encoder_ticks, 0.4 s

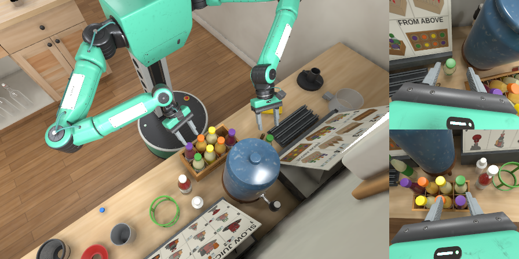R joints 71 51 -75 130 -134 84 70, 553 -179 248, 60 8 -80, 13 -99 0, 53. L joints 104 33 -116 100 -118 45 62, 711 106 244, 59 -23 -77, -37 -93 0, 61. Torso joints 653. Camera 910 -379 1055, -41 26 -88, 61 79 -5
2857,2628,1190,3533,522,3006,2840,53,3234,2429,726,3191,706,2555,2752,61,653

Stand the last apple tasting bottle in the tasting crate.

2842,2816,1218,3585,558,2939,2807,63,3183,2387,728,3106,690,2519,2736,61,655
